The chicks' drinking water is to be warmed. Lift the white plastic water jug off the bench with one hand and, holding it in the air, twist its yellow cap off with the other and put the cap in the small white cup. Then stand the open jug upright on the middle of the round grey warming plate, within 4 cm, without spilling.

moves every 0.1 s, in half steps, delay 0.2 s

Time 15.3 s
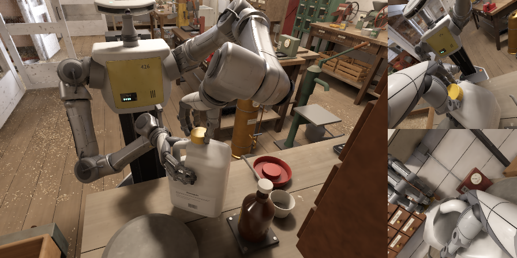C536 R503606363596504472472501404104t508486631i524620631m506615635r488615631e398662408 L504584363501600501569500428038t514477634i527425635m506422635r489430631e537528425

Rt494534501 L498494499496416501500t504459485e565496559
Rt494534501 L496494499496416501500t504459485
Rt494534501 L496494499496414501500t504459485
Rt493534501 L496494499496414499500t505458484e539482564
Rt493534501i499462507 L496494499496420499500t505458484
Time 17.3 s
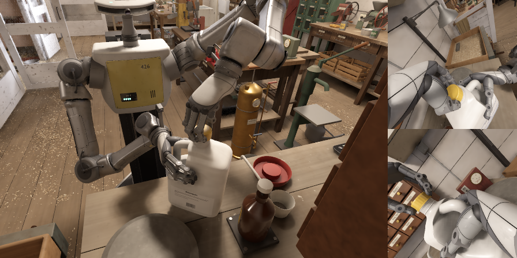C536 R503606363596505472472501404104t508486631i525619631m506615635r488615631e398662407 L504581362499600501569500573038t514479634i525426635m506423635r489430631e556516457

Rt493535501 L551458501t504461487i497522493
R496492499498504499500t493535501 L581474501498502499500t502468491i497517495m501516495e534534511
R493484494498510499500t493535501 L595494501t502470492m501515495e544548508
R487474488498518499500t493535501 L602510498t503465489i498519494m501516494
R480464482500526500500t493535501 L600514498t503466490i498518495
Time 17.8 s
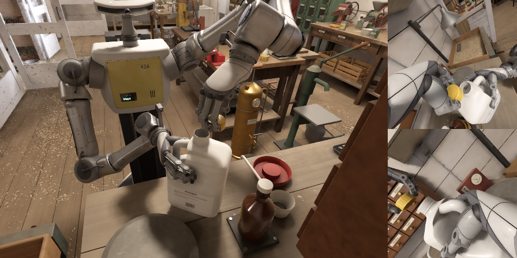C536 R503605363595505470470500404104t508486631i526619631m507615635r489615631e399662407 L518573362500600499570501572039t514479634i524425635m506423635r489430631e562521461

R475462477500532500500t493535501e548482498 L595520501t502467491m500515495
R474462474500536500500t493535501e549478495 L591528500t503463488i497520494m500517494
R473464470500538500500t493535501e548476492 L587542499t504459486i497522493
R472466466501538498500t493535501e536466473 L581556499t503463488i497520494
R468470458499538498500t493535501e524460459 L572568501t504459486i497522493m500518493
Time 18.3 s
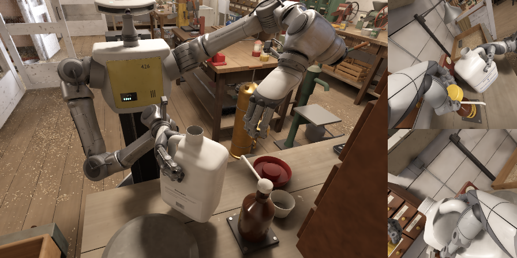C536 R498599357586505449449499414104t508486631i526619631m507615635r489615631e408659407 L542578361500600499570501571038t514479634i525426635m507423635r489430631e568528463

R460472450498538499500t493535501e518464463 L560578500t504457485i497523492
R453478444500538500500t493535501e517470474 L548586500t503460487i497522493
R452486441500538500500t494535501e514474479 L537590502t502468491i498517495m500515495
R453492438500538500500t494535501e512474480 L531594502t502470492i498516496
R451496435500538500500t494535501e510474480 L529596501t502469492
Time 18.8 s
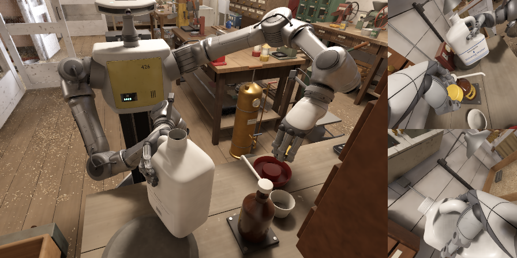C536 R487592341560505420420500440104t508486631i526619631m507615635r489615631e416649399 L563601360500600500570500571038t514479634i525426635m507423635r489430631e574542461

R453496438501536498500t494535501e514480487 L527594501t502469492
R457498443500532500500t494535501e517482490 L526590503t502469491
R464496455500526500500t494535501e513480489 L522576504t502469491
R473496468498520499500t494535501e508482488 L514554504t502469492
R482494483498512499500t494535501 L508530502t502469492i497516495
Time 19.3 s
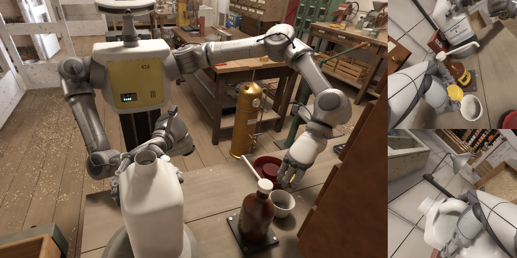C536 R474592323531505405405499469104t508486631i526619631m507615635r489615631e419644396 L571626360500600500570500571039t514479634i525426636m507423635r489430631e578554458

Rt494535501 Lt502469492
Rt494535501 L497498503t502469492
Rt494535501 Lt502469492
Rt494535501 Lt502469492
Rt494535501 Lt502469492
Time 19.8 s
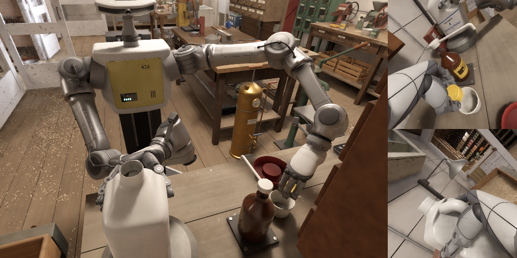C536 R471592320524505403403499476104t508486631i526619631m507615635r489615631e419642395 L573633360500600499570500571039t514480634i525426635m507423635r489430631e578557457

Rt494535501 L497500503t502469492
Rt494535501 L495516503t502469492
Rt494535501 L493532502t502469492
Rt494535501 L493540502t502469492
Rt494534501 L493538502t502469492
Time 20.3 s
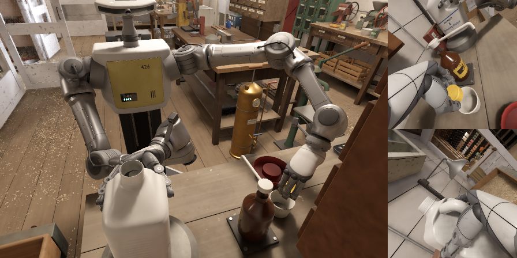C536 R471592320524505403403499476104t508486631i526619631m507615635r489615631e419642395 L573635360500600500570500571039t514480634i525426635m507423635r489430631e578559457

Rt494534501 L493532504t502469492
Rt494534501 L495526505t501476494i499512497m500511496
Rt494535501 L495512503t500492499i499504499m500504499
Rt494534501 L497502503t500501500i500499500m500499500
Rt494534501 Lr500499500
